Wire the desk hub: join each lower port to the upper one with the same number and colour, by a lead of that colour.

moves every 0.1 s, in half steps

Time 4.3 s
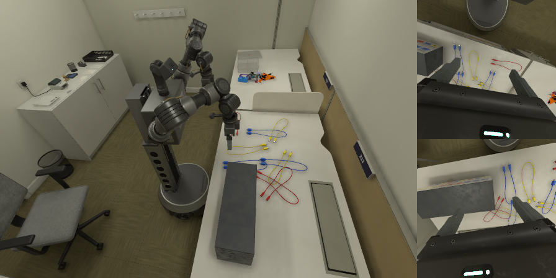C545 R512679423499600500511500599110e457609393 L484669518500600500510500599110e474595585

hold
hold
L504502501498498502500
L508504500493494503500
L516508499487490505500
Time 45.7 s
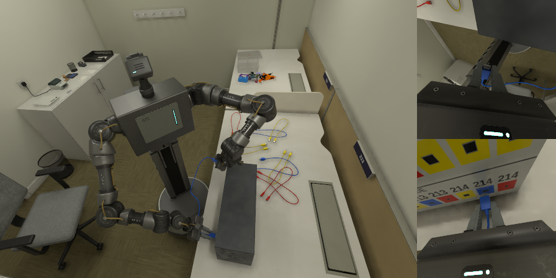C545 R480773341571570487482500402020e368711349 L493727429466577554456537418020e552639432

hold
hold
hold
R500502498
R502504492
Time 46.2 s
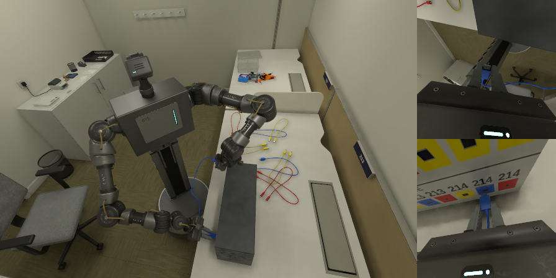C545 R481774341571569487482500402020e369712349 L493727429466577554456537418020e552639432

R508504491500502500500
R516502491
R524500495
R526500495
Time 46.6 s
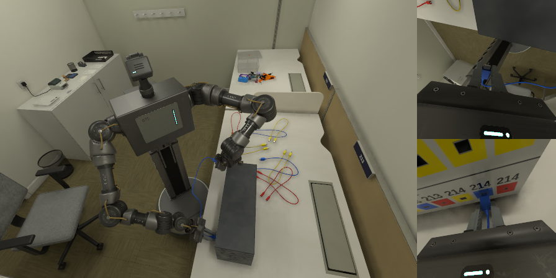C545 R483775340571569487481500402020e372712350 L493727429466577554456537418020e552639432

R526500495
R528500496
R524500495
R526500495 L506502499
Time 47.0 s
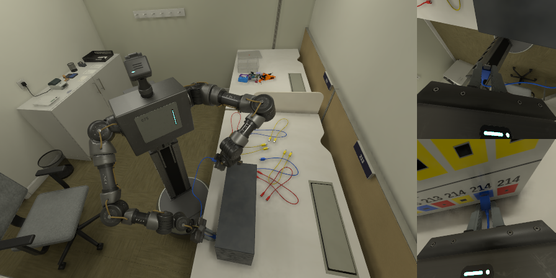C545 R484775340570570487481500402020e374711350 L492727429466577554456537418020e552639432

R528502496
R523500497
R526500495
R528500496
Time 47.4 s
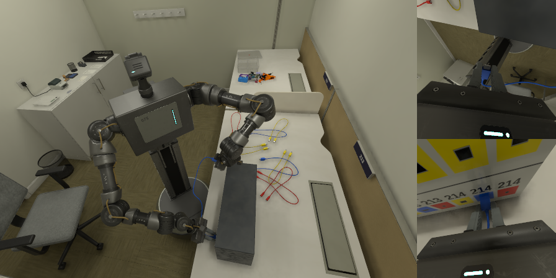C545 R485775339570570487481500402020e375711350 L492727430466577553456537418020e552639432

R529500496
hold
R530500494
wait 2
R504502499500500498514
R502502500
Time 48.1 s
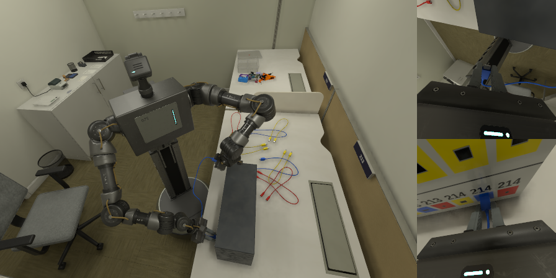C545 R485775339570570487481500402020e375711349 L493727429466577553456537418020e552639432

hold
L500500500
R496498499 L496498499
L497498497500502500500
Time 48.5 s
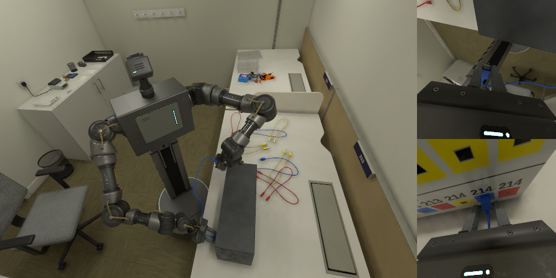C545 R485775340570570487482500402034e374711349 L493727429466577553456537418020e552639432

L498500498
hold
hold
L500500502
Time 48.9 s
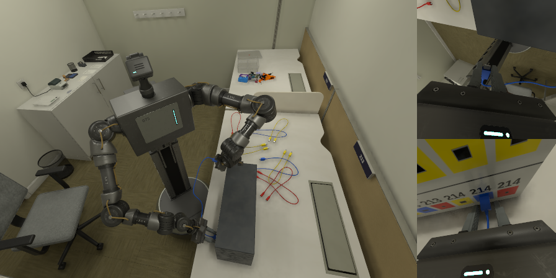C545 R485775339570570487481500402034e374711349 L493727429466577554455537419020e551639432

hold
R502500500 L500500502
R502500500
R500496502 L500500498498498500500
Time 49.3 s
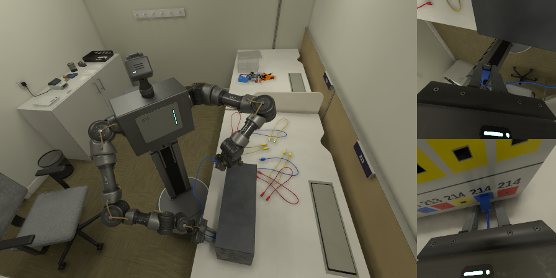C545 R485775339570570487481500402034e374711350 L493727429466577554455537419020e552639432

R483482505 L501496486493498505500
R464462507 L498494469486498509500
R441436510 L496492452476496515500
R428416513 L494490441469496520500
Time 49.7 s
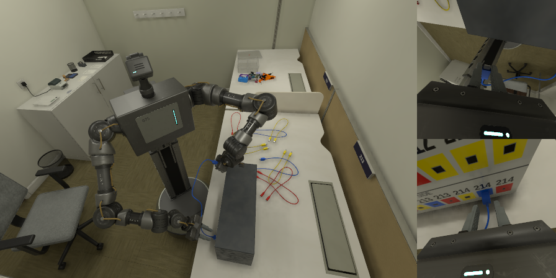C545 R477766341570570487481500402034e367710347 L493726422460580544455525414020e553639434

R419402516 L496488434462496525500
R421396518502500498500 L496486432455496527500
R436406521516502491500 L496486432451494527500
R458424524532506482500 L495486436449494526500
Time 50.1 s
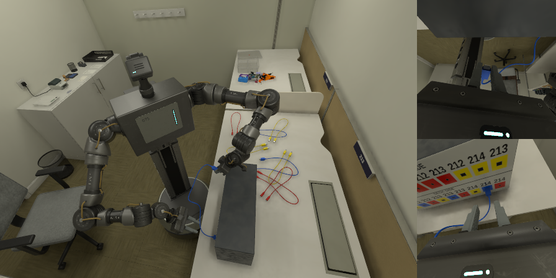C545 R465750344572569488481503402034e351702341 L492724411447581523455496411020e559640444

R483444531550510476500 L496486440450496524500
R502458537559512472500 L496484442448498524500e526524563
R513462544566514469500 L498482444448498524500
R515462546566514469500 L497482448446496521500
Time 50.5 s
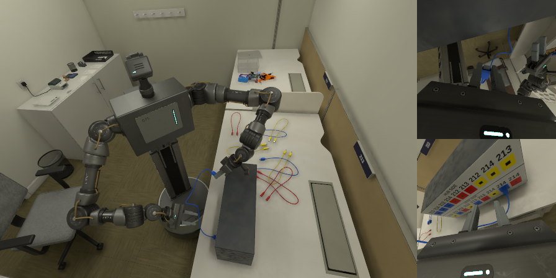C545 R464739352584554507477547415034e343702344 L491720398433574492461456419020e564645456

R512456548565512471500 L498482451447494519500
R508452549565510473500 L498480453447494517500
R504444550565510471500 L499480455445494517500
R497442551565510471500 L499478455444494515500
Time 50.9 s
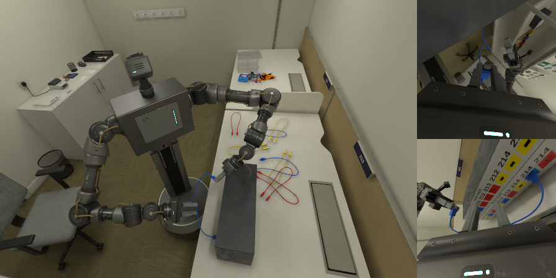C545 R465730361593531519484582445034e339708350 L491717389426558466470426440020e566653467

R495436550563510471500 L499478457446492515500
R494432548564508469500 L501474457446490513500
R494428548563506464500 L502474460447488511500
R497430544559504463500 L502470460447486509500e495544523
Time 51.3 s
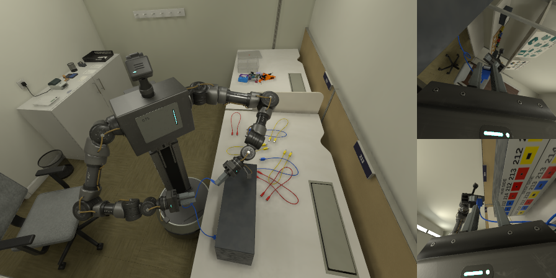C545 R464717370598502521501599485034e334715359 L491712381425536444479408468020e567662474

R517442536545502469500 L504472462451486508500e495538515
R540458525532502476500 L503472466458486505500e492536507
R555474518517502485500 L504478472469488504500
R554488514 L505482478477490503500
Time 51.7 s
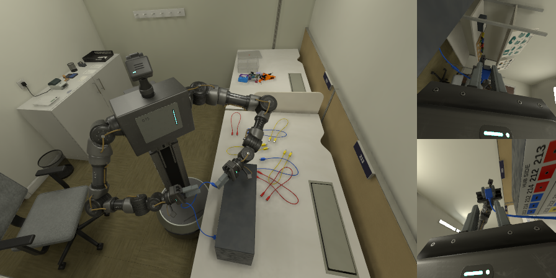C545 R472709375597484519515599504034e340723367 L492707375430517431484402491020e565669476

R535494507 L503488486
L499494496494498501500
hold
R498500500
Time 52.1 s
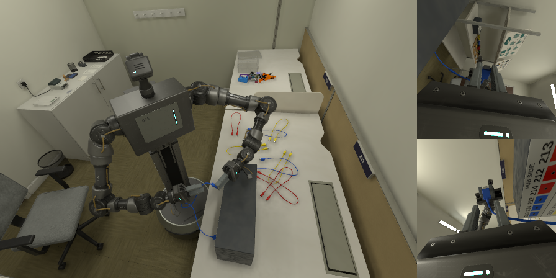C545 R475709376597484519515599504034e345725368 L492706373431514429485401496020e565671476

hold
R504500501
R518496504
R535494507500498500500
